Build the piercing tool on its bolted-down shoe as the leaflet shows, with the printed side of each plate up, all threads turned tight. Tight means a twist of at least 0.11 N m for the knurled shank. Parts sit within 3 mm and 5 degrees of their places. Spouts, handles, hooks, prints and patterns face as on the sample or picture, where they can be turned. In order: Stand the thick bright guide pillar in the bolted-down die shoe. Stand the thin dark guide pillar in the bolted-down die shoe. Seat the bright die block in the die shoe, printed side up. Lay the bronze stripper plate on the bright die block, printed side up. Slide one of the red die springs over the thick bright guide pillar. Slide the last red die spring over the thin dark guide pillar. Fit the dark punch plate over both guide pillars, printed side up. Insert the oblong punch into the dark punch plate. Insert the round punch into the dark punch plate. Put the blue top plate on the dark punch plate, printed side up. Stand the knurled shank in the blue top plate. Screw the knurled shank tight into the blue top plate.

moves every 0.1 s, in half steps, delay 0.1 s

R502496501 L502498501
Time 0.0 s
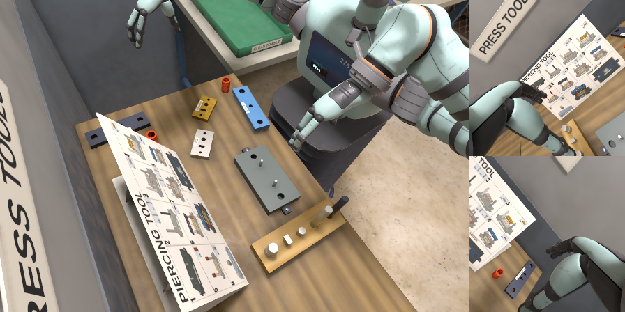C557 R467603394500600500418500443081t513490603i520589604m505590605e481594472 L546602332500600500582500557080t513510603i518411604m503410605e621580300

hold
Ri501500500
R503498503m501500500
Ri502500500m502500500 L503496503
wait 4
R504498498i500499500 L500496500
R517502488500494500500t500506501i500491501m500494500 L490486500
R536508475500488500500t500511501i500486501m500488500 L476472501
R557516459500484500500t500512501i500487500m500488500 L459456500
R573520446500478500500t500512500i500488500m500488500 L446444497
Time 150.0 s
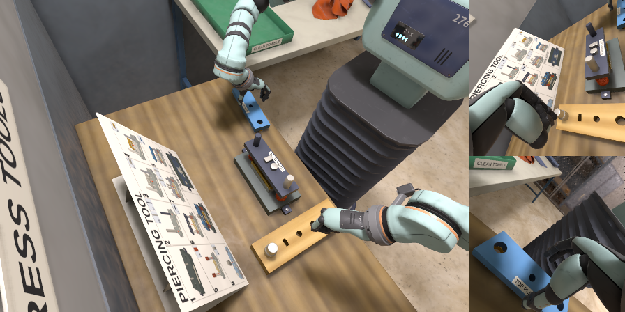C557 R530672416500600500592500539068t513499604i520580606m506580605e528619472 L559640298500600500596500474000t518463568i515459605m505463563e653591281

hold
hold
L500498503
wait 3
R503510500500498500500
R503522500
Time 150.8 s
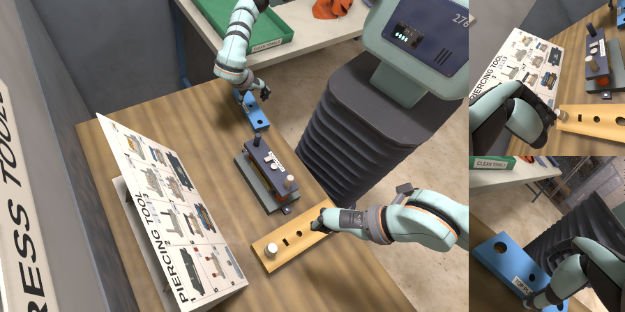C557 R530672415500600500592500539068t513499604i520580606m506580605e528619472 L559640298500600500597500474000t518463568i515459605m505463563e653591281

R501524499
R500522500500500503500
R501518501
R503512500
R501506501500500500500
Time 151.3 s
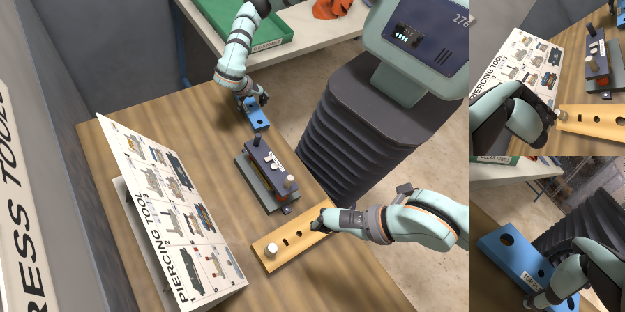C557 R530679415500600500592500540068t513499604i520580606m506580605e530623471 L559640298500600500597500474000t518463568i515459605m505463563e653591281

hold
hold
Rt500504500i500498500m500497500
Rt500506500i500496500m500495500
Rt500506500m500495500
Rt500506500i500496500m500495500
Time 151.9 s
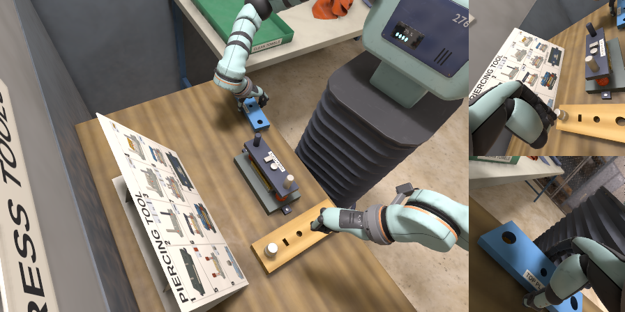C557 R530680415500600500592500540063t513502604i520578606m505577605e531624471 L559640298500600500597500474000t518463568i515459605m505463563e653591281

Rt500506500i500496500m500495500
Rt500505500i500496500m500495500
Rt499500500i500496500m500498500
Ri500496500m500501500
Rt500507500i500498500m500497500
Rt502523497i499492499m500489498
Rt503536491i499484498m499483496
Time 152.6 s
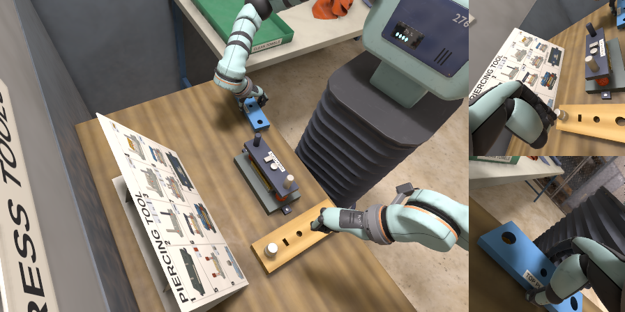C557 R530680415500600500592500540051t513508604i520572606m505572605e531624471 L559640299500600500597500474000t518463568i515459605m505463563e653591281

Rt503538489i498482498m499481495
R503494500t503539488i498480497m499479495
R504480501 L504496501
R504464501i499480497
R503454500
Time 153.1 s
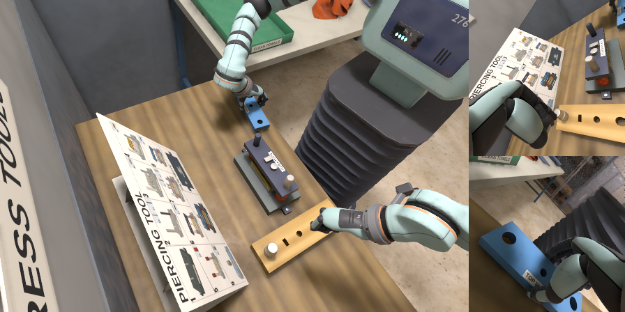C557 R530679416500600500592500540048t513510605i519571605m505571606e531623471 L558640299500600500597500474000t518463568i515459605m505463563e653591281

R504456499
R504456499
R504468499
hold
hold
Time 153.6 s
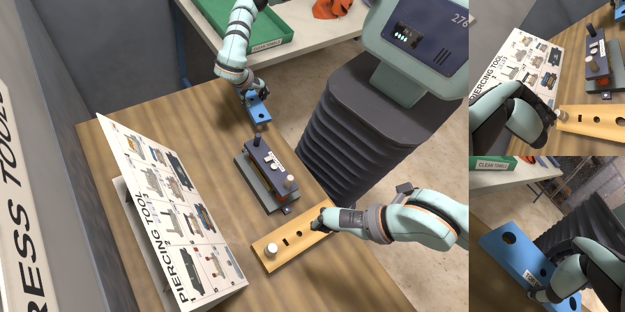C557 R530672415500600500592500540048t513510605i520571605m505571606e527618472 L559640299500600500597500474000t518463568i515459605m505463563e653591281

R503466497500502500500
R506444492500510500500e489482500
R507426476500530500500e487478501
R511420462500548500500e484474501
R511428453500560500500e489480503
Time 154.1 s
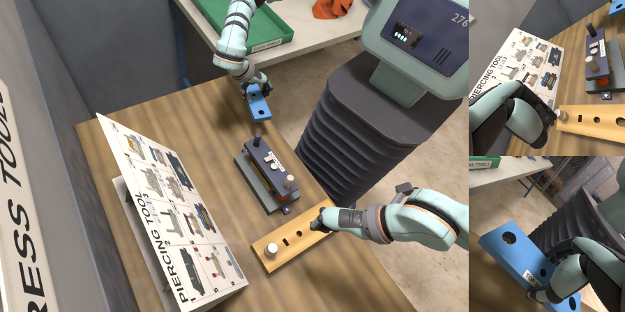C557 R530662412500600500597500525048t513510605i520571605m505570606e526615473 L558640299500600500597500474000t518463568i515459605m505463563e653591281

R511438451500566500500e497494503
R512450449500568500500e503504503
R512462449500568500500e507508504
R512468449499570501500e508510506
R512468449497570500500e508512503
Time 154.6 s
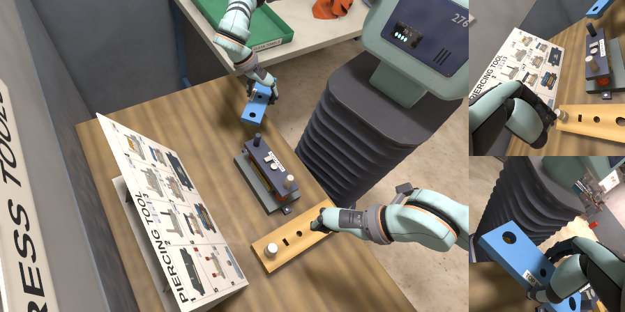C557 R532651398500600501593501462048t513510605i520571605m505570606e526615473 L558640299500600500597500474000t518463568i515459605m505463563e653591281

R512470449499568499500e507512502
R511468448499568501500e504510496
R511466448499568501500e503510492
R512466449497568500500e500512486
R512466449497568500500e496510476
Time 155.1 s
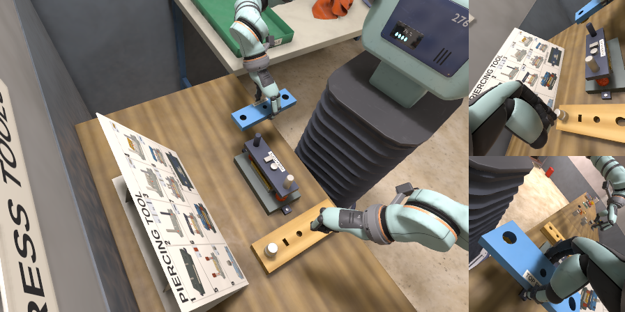C557 R534646384500600501550501414048t513510605i520571605m505570606e528619473 L559640299500600500597500474000t518463568i515459605m505463563e653591281

R514466448499568501500e491510464
R512466449499568501500e489510455
R512466449499568501500e487512443
R511466448499568501500e486508428
R511466448499568501500e486506416
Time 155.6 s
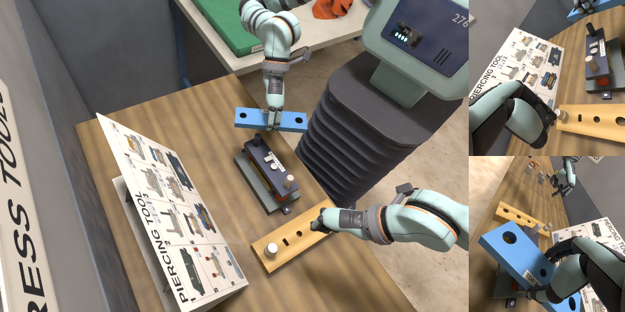C557 R537640370501600501488501401048t513510605i520571605m505570606e527623462 L559640298500600500597500474000t518463568i515459605m505463563e653591281

R511466448499568501500e489502405
R512470449499568501500e495500397
R512476449500568503500e503502394
R512484452500566503500e516504398
R511500459499556501500e524508421
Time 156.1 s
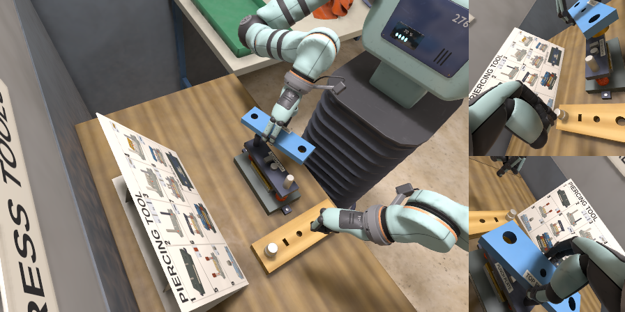C557 R539637356501600501430501429048t513510605i520571605m505570606e526624436 L559640298500600500597500474000t518463568i515459605m505463563e653591281

R508512468499544501500e526514444
R504518485500526503500e519512471
R503514497500510503500e507506493
R500502503
R501492504
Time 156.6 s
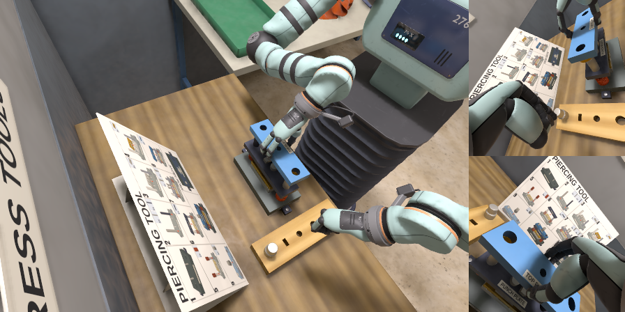C557 R540643349500600500413500451048t513510605i520571605m505570606e532627424 L559640298500600500597500474000t518463568i515459605m505463563e653591281

hold
hold
R501488501500502500500
R500490503
R500492506500500500500
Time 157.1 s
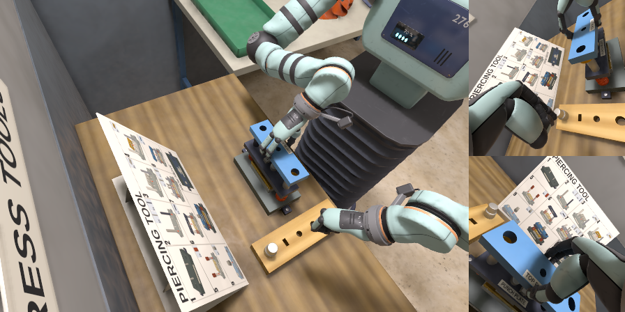C557 R540644349500600500413500451048t513510605i520571605m505570606e532628424 L559640298500600500597500474000t518463568i515459605m505463563e653591281

R500494506
R501496504
R503496503
R503498503
R503502503
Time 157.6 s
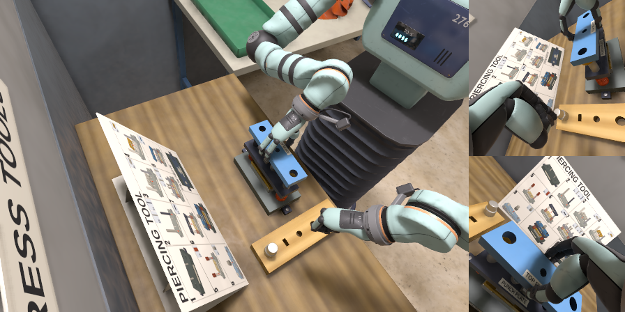C557 R540645350500600500413500451048t513510605i520571605m505570606e532628425 L559640298500600500597500474000t518463568i515459605m505463563e653591281

R501506501
R500510503501498499500
R500488503500500500500
hold
R501490501500500500500
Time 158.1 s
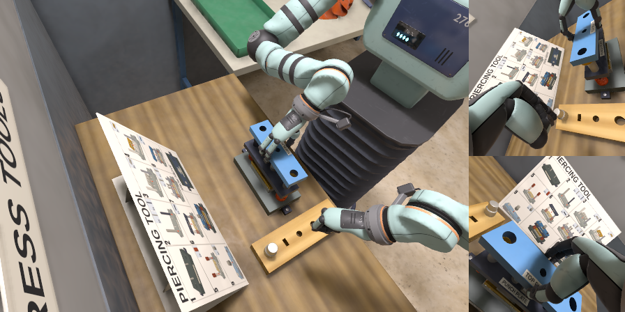C557 R540645350500600501413500451048t514510605i520571605m505570606e532628425 L559640298500600500597500474000t518463568i515459605m505463563e653591281

hold
hold
hold
R503482503
R500476503
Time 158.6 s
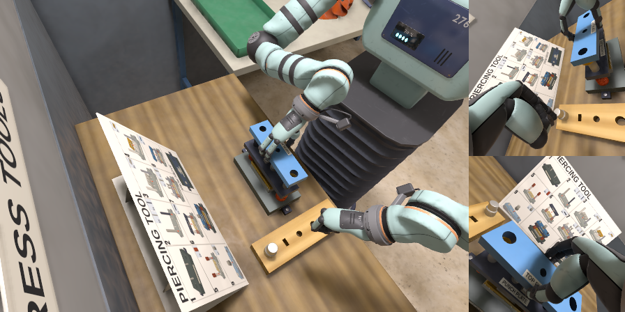C557 R540645350500600501413501451048t513510605i520571605m505570606e533628425 L559640298500600500597500474000t518463568i515459605m505463563e653591281

R497474506499494501500
R496478507499490501500
R497486506499492501500
R501490504
R503490503
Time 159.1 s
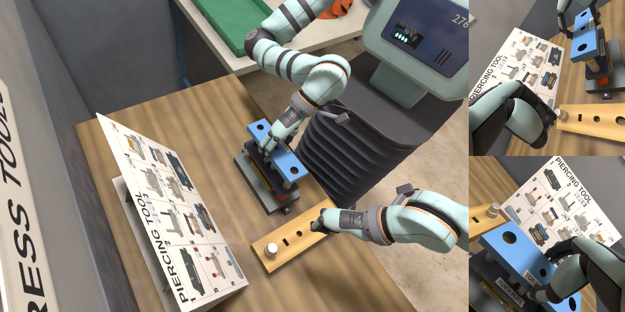C557 R539644350500600500415500447048t513510605i520571605m505570606e531627427 L559640298500600500597500474000t518463568i515459605m505463563e653591281

hold
hold
hold
hold
R501488501504502501500
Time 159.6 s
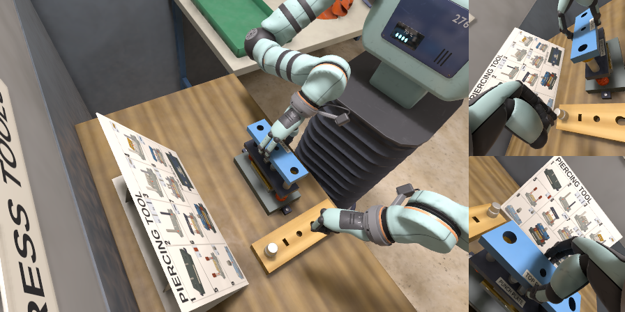C557 R539644350500600500415500447048t513510605i520571605m505570606e531627427 L559640298500600500597500474000t518463568i515459605m505463563e653591281

R501488501506502503500
R501492501
R503496503501500501500
R503498503
R503498503
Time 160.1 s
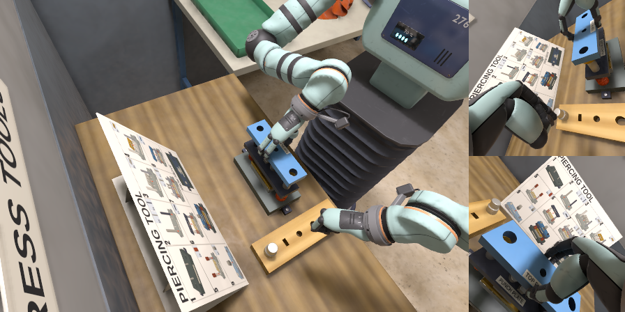C557 R539646350498600503415500447048t513510605i520571605m505570606e531627426 L559640298500600500597500474000t518463568i515459605m505463563e653591281

R503498503
R501498501500502500500
R501498501
R504498501
R503496503500502500500
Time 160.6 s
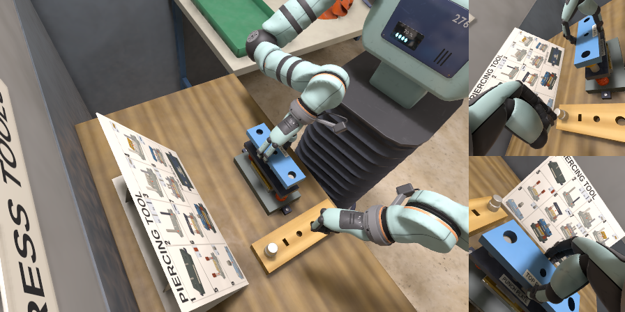C557 R539649350499600504414501448048t513510605i520571605m505570606e532628426 L559640298500600500597500474000t518463568i515459605m505463563e653591281

R503496503
R506498503
R506498503
R503496503
R501496501
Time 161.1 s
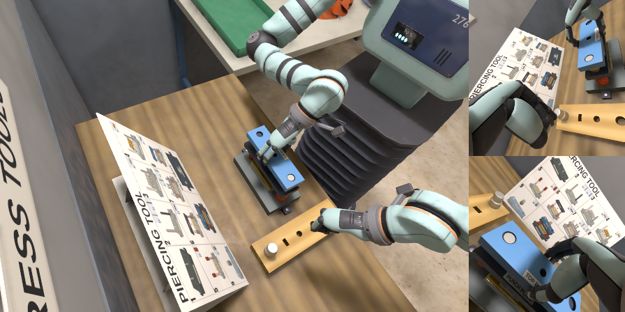C557 R540652350499600504414501449048t513510605i520571605m505570606e532629427 L559640298500600500597500474000t518463568i515459605m505463563e653591281

R501498501
R503498503
R503498503
R501498501
R501498501
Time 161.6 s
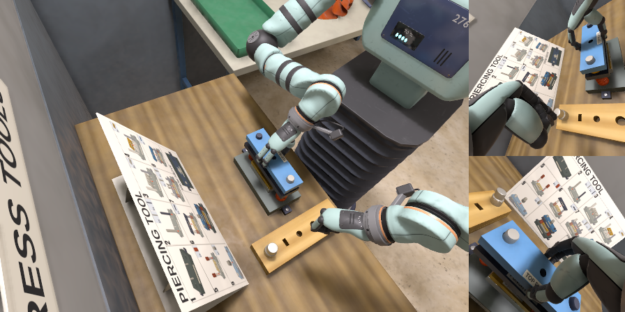C557 R540655350499600504414501449048t513510605i520571605m505570606e532629428 L559640298500600500597500474000t518463568i515459605m505463563e653591281

R503496503
R503496503
hold
hold
hold
